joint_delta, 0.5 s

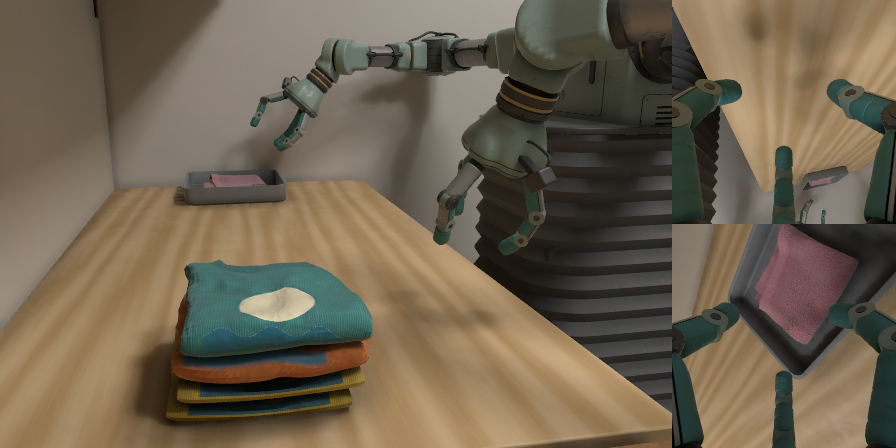R joints 79 80 -80 104 84 -61 -132, 560 -482 137, 67 0 -74, -74 0 -67, 82, tips 0 -49 146, 42 25 146, -42 24 147. L joints 116 75 -122 131 -106 68 64, 392 280 104, 20 -33 -92, 87 50 1, 79, tips 0 48 147, 41 -24 147, -41 -24 147. Torso joints 263. Base. Camera 681 962 289, -18 -95 -24, -98 18 0

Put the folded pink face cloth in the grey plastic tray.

R566471526489602358524515t500492500i506504500m493504500 L500500500500500500500501t500500500i500500500m500500500 B500500500
